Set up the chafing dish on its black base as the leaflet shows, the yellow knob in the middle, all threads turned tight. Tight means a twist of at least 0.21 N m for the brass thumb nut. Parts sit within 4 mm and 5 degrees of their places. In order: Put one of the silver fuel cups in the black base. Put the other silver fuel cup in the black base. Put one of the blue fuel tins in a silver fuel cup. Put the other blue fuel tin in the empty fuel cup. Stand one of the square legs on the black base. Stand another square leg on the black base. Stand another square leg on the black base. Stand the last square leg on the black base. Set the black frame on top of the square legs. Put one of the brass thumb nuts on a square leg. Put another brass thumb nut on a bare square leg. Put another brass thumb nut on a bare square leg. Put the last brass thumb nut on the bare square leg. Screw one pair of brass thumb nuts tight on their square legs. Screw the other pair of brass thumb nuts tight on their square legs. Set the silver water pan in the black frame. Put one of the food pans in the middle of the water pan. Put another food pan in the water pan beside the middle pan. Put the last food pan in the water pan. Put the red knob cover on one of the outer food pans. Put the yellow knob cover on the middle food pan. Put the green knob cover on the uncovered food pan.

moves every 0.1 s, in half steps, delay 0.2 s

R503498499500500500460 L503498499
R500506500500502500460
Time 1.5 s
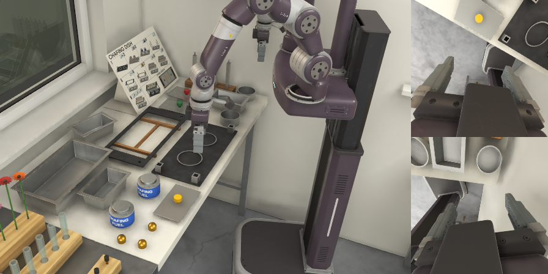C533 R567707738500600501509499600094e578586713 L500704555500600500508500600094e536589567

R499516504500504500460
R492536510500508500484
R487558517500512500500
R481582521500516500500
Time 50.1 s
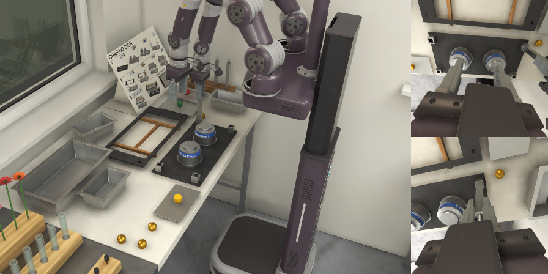C533 R499732682499600500540500592016e525610681 L479711641500600500549500587060e504590624

hold
hold
hold
hold
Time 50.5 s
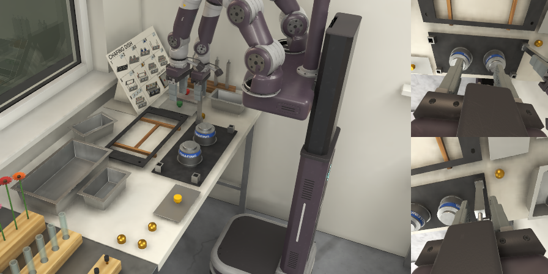C533 R499732682499600500540500592040e525610681 L479711641500600500549500587060e504590624

hold
hold
hold
hold
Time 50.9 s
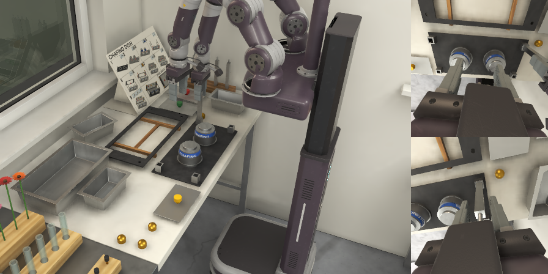C533 R499732682499600500540500592040e525610681 L479711641500600500549500587060e504590624

R502486501
R502468501
R502438501
R502414501
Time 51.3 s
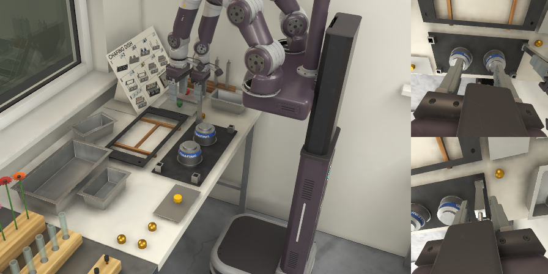C533 R499732682499600500540500592040e525609681 L479711641500600500549500587060e504590624

R505406515
R510414536
R516432570
R523454603
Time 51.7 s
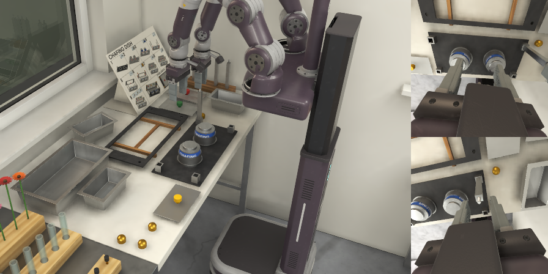C533 R500714684499600500540500592040e535594683 L479711641500600500549500587060e504590624

R528478622
R532496630
R532508630
R532514630501502498500
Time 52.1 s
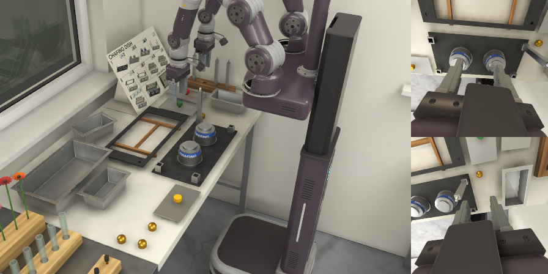C533 R504706702499600500540501592040e540590692 L479711641500600500549500587060e504590624

R530520629
R530524629
R530528629
R531530627
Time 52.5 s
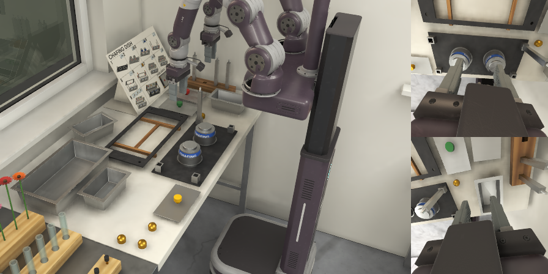C533 R511710732500600499540502591040e543596712 L479711641500600500549500587060e504590624

R527530615
R525528597
R519520569
R511512543
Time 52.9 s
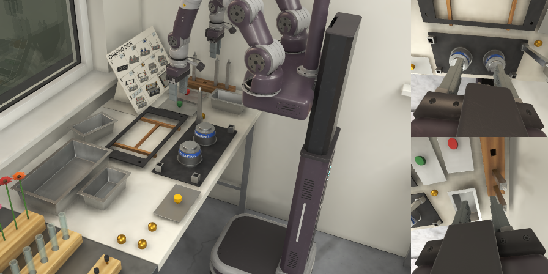C533 R517716757500600499541501591040e546605726 L479711642500600500549500587060e504590624

R506504519
hold
hold
hold
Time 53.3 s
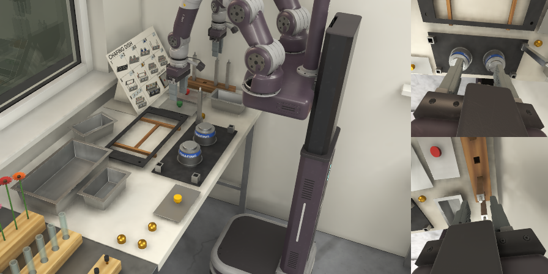C533 R519718765500600499540501591040e547608730 L479711642500600500549500587060e504590624

hold
hold
R500498496
hold
hold
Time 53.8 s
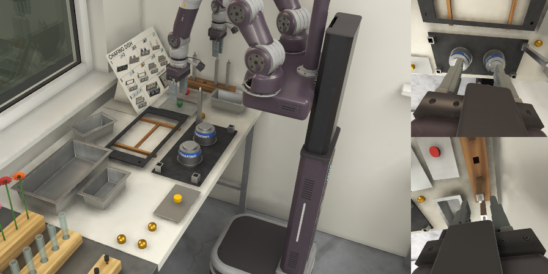C533 R519718765500600500540500591040e547608730 L479711642500600500549500587060e504590624

hold
R503506499
R504516500
R504530500
R503542499
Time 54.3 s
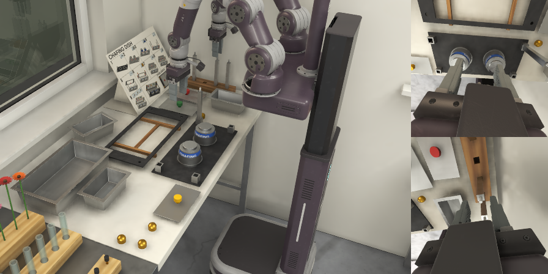C533 R519720765500600500540500591040e546609730 L479711641500600500549500587060e504590624

R503548499
R501548498
R501538498
R501524496
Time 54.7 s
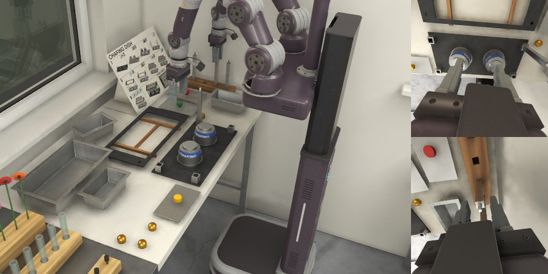C533 R519727765500600500541500591040e545614732 L479711642500600500549500587060e504590624

R501508498
hold
hold
hold
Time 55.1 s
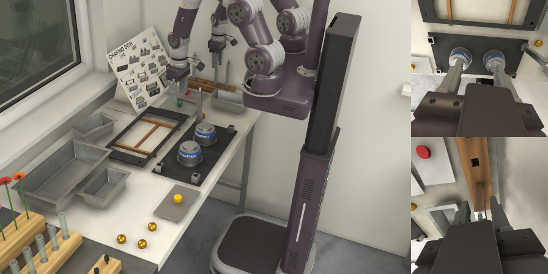C533 R519733765500600500541500591040e544619733 L479711642500600500549500587060e504590624

R501498496500500500470
hold
hold
hold
